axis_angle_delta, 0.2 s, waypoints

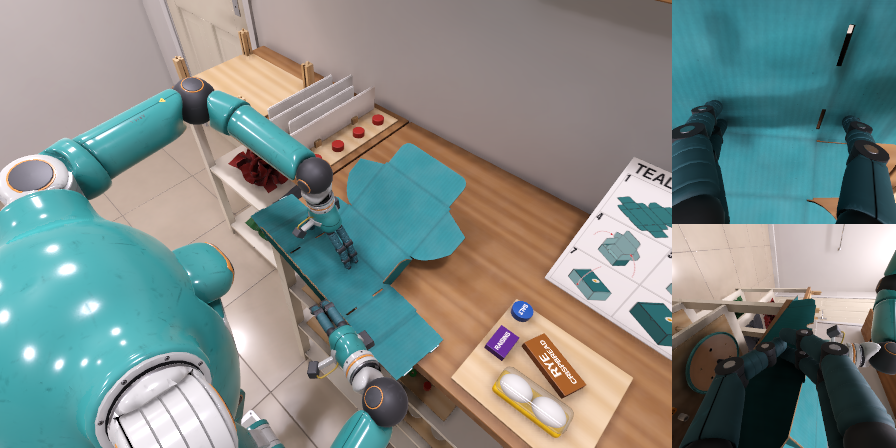R 299 -124 916, 23 93 -28, 2 28 96, 0, tips 0 -6 145, 12 3 146, -12 2 146. L 452 13 878, 10 -1 -99, 5 100 -1, 126, tips 0 75 145, 12 -75 146, -12 -74 147. Base. Camera 74 -447 1646, 42 49 -76, 72 -69 -4

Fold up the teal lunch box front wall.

right position: 2.4 -0.1 0.6; rotation: -0.48 0.87 -0.11 9.2; thumb: 0.0 0.0 0.0; index: 0.0 -0.2 -0.1; middle: 0.0 -0.1 -0.1
left position: -0.2 0.1 -0.7; rotation: 0.94 -0.14 -0.32 1.2; thumb: 0.0 -0.3 0.1; index: 0.0 0.2 0.1; middle: 0.0 0.1 0.0
base: 0.0 0.0 0.0
